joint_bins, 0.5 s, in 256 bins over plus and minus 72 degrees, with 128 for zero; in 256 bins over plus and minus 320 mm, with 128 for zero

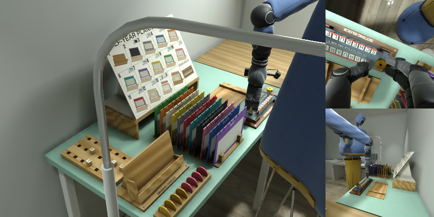R joints 93 46 -118 128 -68 -14 39, 543 -225 80, 0 1 -100, -64 77 1, 27, tips 0 -25 176, 15 24 178, -15 24 178. Torso joints 813. Base. Camera -278 716 856, 71 -44 -56, -53 -85 0

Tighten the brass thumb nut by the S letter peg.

129 127 127 128 128 129 42 45 128 128 128 128 128 128 128 128 128 128 128 128 128
